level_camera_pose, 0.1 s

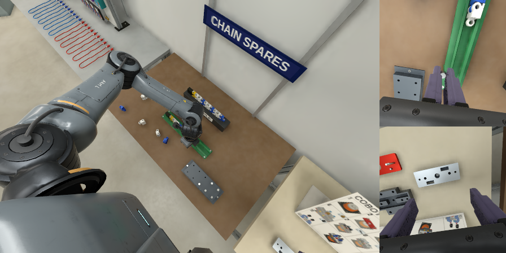R 464 733 -288, 0 100 0, -68 0 73, 94. L 5 808 220, 0 100 0, 71 0 70, 11. Base. Head 47 69. Camera 920, 0 93 36, 100 0 0
R616683178500600500432500573094 L501702305500600500571500570011 B500500500 E500500

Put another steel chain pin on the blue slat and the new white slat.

L494702319500600500571500570000
